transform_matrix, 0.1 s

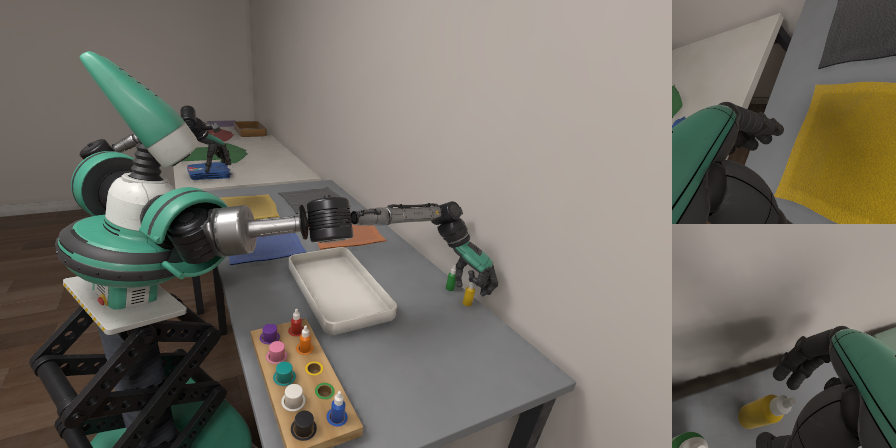R 611 -667 880, -2 -1 -100, 23 -97 0, 47, tips 15 16 125, 24 77 125, 6 78 125, -10 40 66, -21 39 60. L 498 325 1014, 1 -1 -100, -97 -26 0, 96, tips 15 12 123, 21 -106 124, 4 -106 125, -13 -107 122, -28 -104 102. Base. Camera -289 -908 1446, 70 57 -43, 64 -76 5
right matrix: 0.974 0.227 -0.016 0.611 0.227 -0.974 -0.007 -0.667 -0.017 0.003 -1.000 0.880; gripper: 0.047; thumb: 0.015 0.016 0.125; index: 0.024 0.077 0.125; middle: 0.006 0.078 0.125; ring: -0.010 0.040 0.066; little: -0.021 0.039 0.060
left matrix: 0.256 -0.967 0.007 0.498 -0.967 -0.256 -0.007 0.325 0.008 -0.005 -1.000 1.014; gripper: 0.096; thumb: 0.015 0.012 0.123; index: 0.021 -0.106 0.124; middle: 0.004 -0.106 0.125; ring: -0.013 -0.107 0.122; little: -0.028 -0.104 0.102
base: 0.000 0.000 0.000

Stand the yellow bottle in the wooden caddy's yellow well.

right matrix: 0.974 0.228 -0.014 0.611 0.227 -0.974 -0.008 -0.667 -0.016 0.004 -1.000 0.869; gripper: 0.045; thumb: 0.015 0.017 0.125; index: 0.024 0.076 0.125; middle: 0.006 0.077 0.125; ring: -0.010 0.040 0.065
left matrix: 0.256 -0.967 0.006 0.498 -0.967 -0.256 -0.007 0.325 0.008 -0.004 -1.000 1.013
